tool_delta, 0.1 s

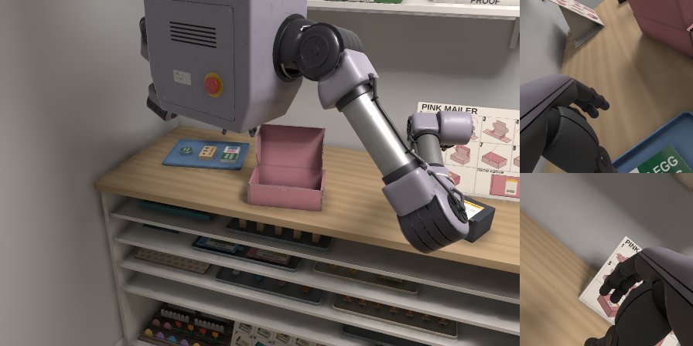R 446 497 1109, 5 94 33, 18 -34 92, 52, tips 15 13 124, 24 80 126, 5 80 125, -14 81 121, -35 81 109. L -75 622 1616, 3 100 -1, -98 3 18, 96, tips 15 9 124, 26 -103 125, 5 -102 125, -16 -103 122, -39 -99 105. Base. Camera 1593, 0 44 90, 100 -1 0

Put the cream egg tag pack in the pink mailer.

R500500500t500500501i500500500m500500500r500500500l500500500 L472538504497500495500t500504499i500497499m500496500r500496500l499497498 B500500500
